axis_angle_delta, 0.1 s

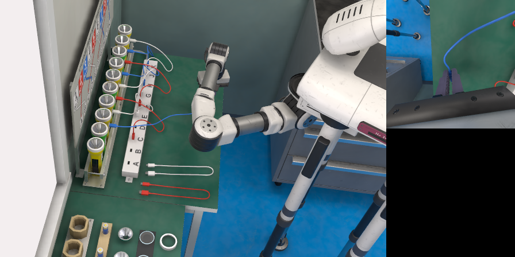R 582 -22 861, -1 1 -100, 71 70 0, 8. Base. Camera 24 1297 2285, 28 -60 -75, -84 -53 12

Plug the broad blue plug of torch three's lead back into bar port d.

position: 2.3 0.6 -0.9; rotation: 0.16 0.02 0.99 25.4; gripper: 0.0
base: 0.0 0.0 0.0
